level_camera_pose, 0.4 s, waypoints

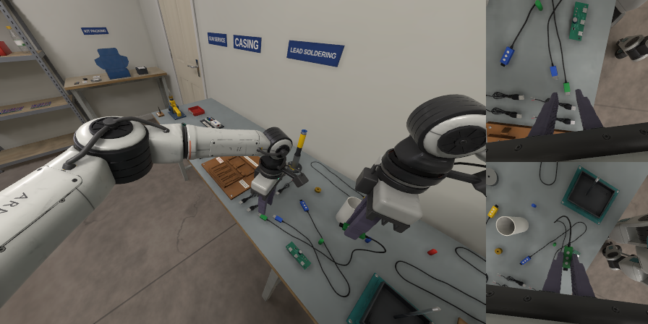R 249 356 177, 0 100 0, -54 0 -84, 16. L 77 478 318, 0 100 0, -59 0 -80, 36. Base. Head 0 41. Camera 560, 0 66 75, 100 0 0
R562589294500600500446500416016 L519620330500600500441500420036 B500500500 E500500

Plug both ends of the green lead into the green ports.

R562589294500600500446500416000 L520638330500600501440501420030
